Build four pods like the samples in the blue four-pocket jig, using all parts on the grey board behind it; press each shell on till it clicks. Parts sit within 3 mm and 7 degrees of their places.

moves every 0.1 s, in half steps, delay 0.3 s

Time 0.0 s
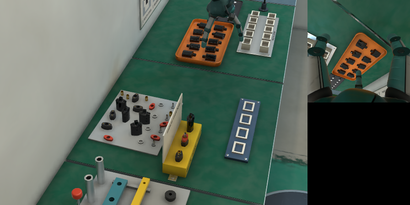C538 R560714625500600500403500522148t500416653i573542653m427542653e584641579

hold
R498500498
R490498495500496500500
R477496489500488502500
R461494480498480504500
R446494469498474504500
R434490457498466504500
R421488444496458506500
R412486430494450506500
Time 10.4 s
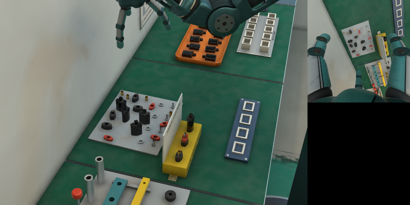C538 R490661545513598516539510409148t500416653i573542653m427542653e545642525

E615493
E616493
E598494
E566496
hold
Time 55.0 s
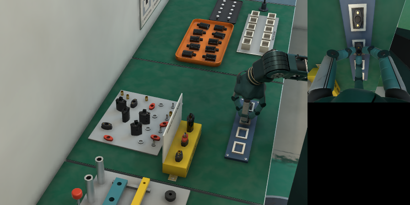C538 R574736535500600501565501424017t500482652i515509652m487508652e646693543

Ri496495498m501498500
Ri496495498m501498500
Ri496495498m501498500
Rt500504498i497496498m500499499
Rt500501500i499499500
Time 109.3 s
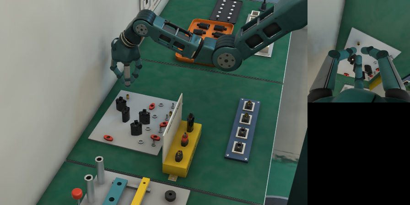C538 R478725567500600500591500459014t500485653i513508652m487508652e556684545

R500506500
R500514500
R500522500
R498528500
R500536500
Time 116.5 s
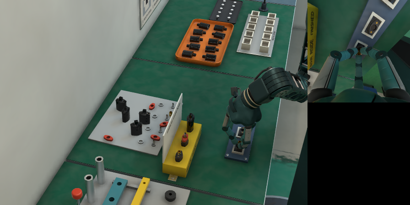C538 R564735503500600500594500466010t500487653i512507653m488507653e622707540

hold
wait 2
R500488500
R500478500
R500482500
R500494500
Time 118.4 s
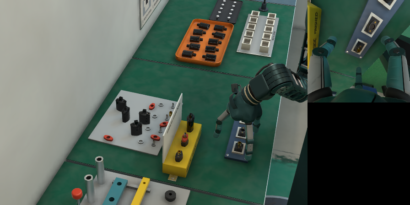C538 R564732503500600500594500466136t500424656i566538655m434538655e621707538

Rt500501500
R500498500
R500490500e500490498
R500476500e500476498
R500468500e500466500
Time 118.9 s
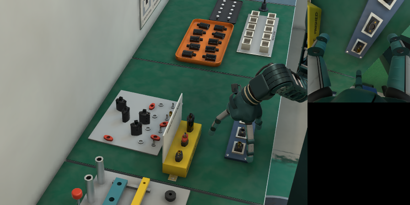C538 R564732503500600500594500466148t500415652i573542653m428542653e621707538

R500472500e500470500
R500486500e500484500
Re500496500
hold
hold
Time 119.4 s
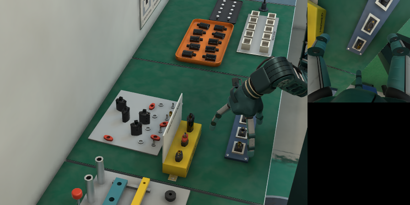C538 R564725503500600500594500466148t500416652i573542653m428542653e621701538

R494488493t500506500i496498500m504498500
R485476483t500511500i491495500m508495500
R473470466t500512500i490494500m509495500
R461468452t500509500i491495499m509495499
R448464439t500506500i491495499m509495499
R437462431t500505500i491495500m509495500
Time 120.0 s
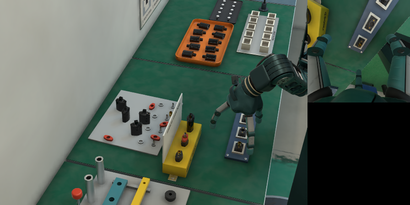C538 R563723502500600500594500466141t500422653i569540653m432539653e618701536

R431460429500502500500t500505500i490494500m510494500
R430462433t500506500i489494500m511494500
R426464436500502500500t500507500i490494500m510494500
R421464441t500508500i490494500m510494500
R417464449t500508500i490494498m510494498
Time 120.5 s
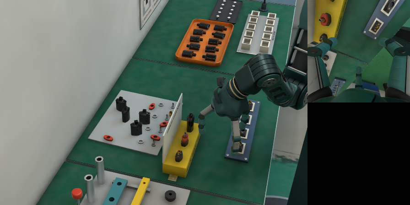C538 R549714486500600500594500466111t500434653i554531653m446531653e600699516

R412464454498502500500t500508500i490494494m510494494
R408466463t500509500i490494490m510494490
R405466476499502502500t500509500i489494486m511494486
R403468491500502502500t500512495i490494490m510494490
R401472506500504502500t500512491i491495494m509495494
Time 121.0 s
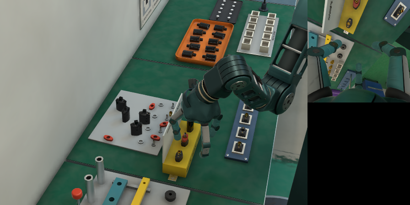C538 R527704471501600500593499464079t500445653i538522650m462522650e580688499

R403478524t500511487i497498498m503498498
R407482540499502502500t500511488i497498499m503498499
R413490555499502502500t500510492
R418496568t500508497
R426504576499502502500t500499504i494497497m506496497
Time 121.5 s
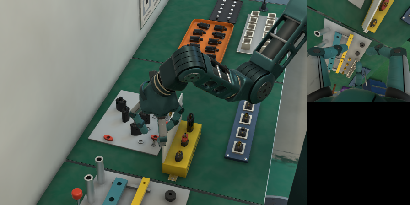C538 R501696470501600501593499462045t500463644i524514637m476514637e563674495

R431510579t500493503i499500500m501500500
R438518583500502502500t500499499
R445524586t500507495i499500500m500500501
R451534584500502500500t500507498i501501501m498501501
R456546581t500503499
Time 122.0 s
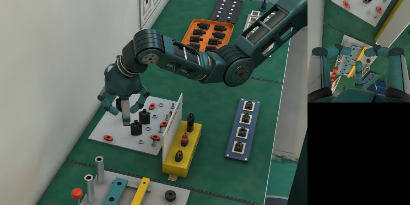C538 R478696490501600500592499460036t500468640i520512635m480512635e549666506

R463558573
R470568563
R480572544
R490568527
R497554511
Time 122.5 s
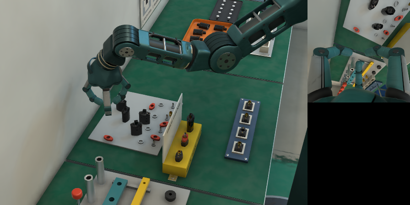C538 R467707509502600500591499459035t500474636i522513637m478513637e545664516

R499538504500502502500
R500520500
hold
hold
hold
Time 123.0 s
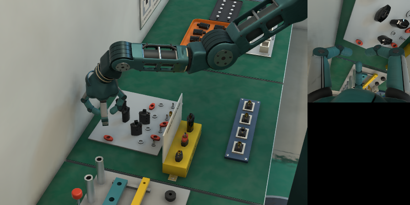C538 R464722516501600500591499459035t500474636i522513637m477513637e545665519

R500504500
R500516500e502518501
R500528500e502534501
R500532500e502538501
R500520500e500522500
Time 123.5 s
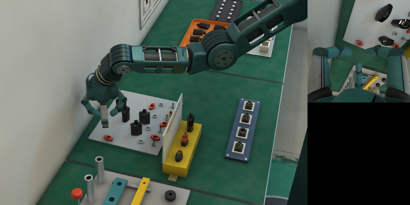C538 R464724516501600500591500459035t500474636i522513637m477513637e545665519

hold
hold
Rt500502500i498499500m502499500
Rt500501500i498499499m502499499
Rt500503499i496498498m504498498
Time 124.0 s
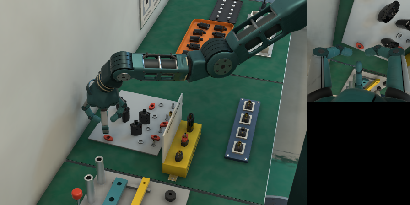C538 R464729516501600500591500459035t500474636i522513637m477513637e545672519

Rt500503500i498499500m503499500
Rt500501499i498499499m502499499
R500500500t500500501i500500501m500500501
Rt500499500i499499500m501499500
R498506500t500502500i497498499m503498499
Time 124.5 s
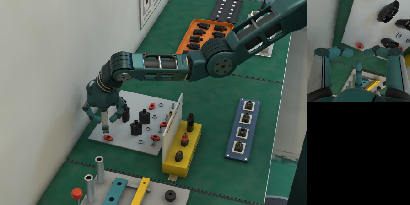C538 R464729516501600500591500459028t500477636i519511636m481511636e545672519

R498512500t500501500i499500500m501500500
R500520502499500502500i501501501m499500501
R500528502i502501501
R500536502
R500536500
R500536500
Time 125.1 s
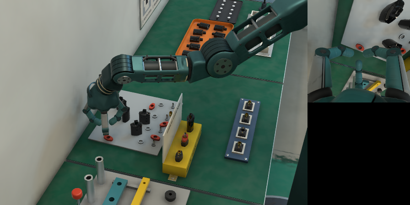C538 R464734516500600500591500459027t500478636i518511636m482511636e545672520

R500532498
R500522500
R500514500
R500508500
hold
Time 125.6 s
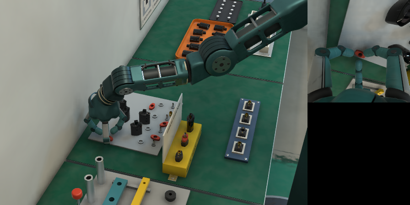C538 R464742516500600500591500459027t500478636i519511636m481511637e544670519

hold
Rt500503500i498499500m502499500
Rt500505500i496498500m505497500
Rt500505500
Rt500504500i496497500m505497500
Rt500504500i496497500m505497500
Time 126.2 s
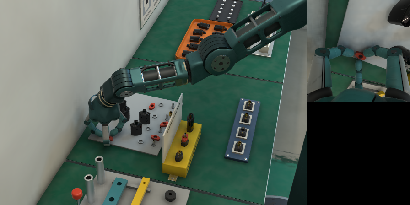C538 R464743516500600500591500459025t500479636i518510636m482510637e544669519

Rt500499500i499500499m501499499
Rt500500499i496498497m504498497
Rt500501498m504498496
hold
hold
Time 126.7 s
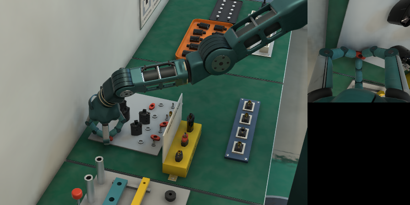C538 R464743516500600500591500459017t500483637i515509638m486508638e544669519

hold
hold
R500498500
R500486500e498482500
R500468500e498464500
R500452500e500456500
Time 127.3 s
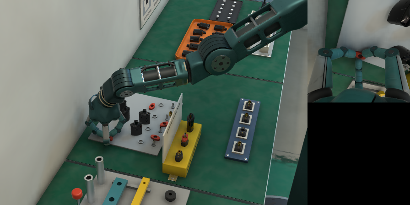C538 R464743516500600500591500459018t500483636i516509637m486508637e544669519

R502444501e502460501
R502444501e502460501
R500450500e500456500
R500456500e498454499
R500462500e496450499
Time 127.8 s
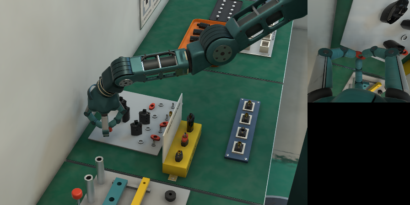C538 R464732516500600500591500459018t500483636i516509637m486508637e544662519

R500478500e494456500
Re496478499
hold
hold
hold
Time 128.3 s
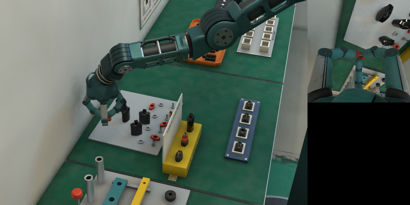C538 R464723516500600500591500459018t500483636i516509637m486508637e544649519

hold
R513498511500504500500t500501500i496497497
R526496522500510500500
R544498536500518500500
R559498547500524500500
R576502555500530498500
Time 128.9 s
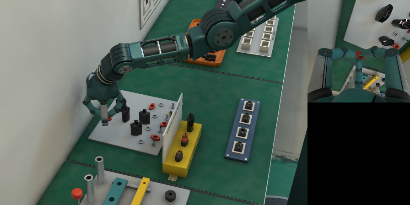C538 R466723517500600500590500457018t500483636i516509637m486508637e547654521

R585502559500534498500t500501499
R591502560500536498500
R593502557500536498500
R594502553501536498500
R598504552501536498500
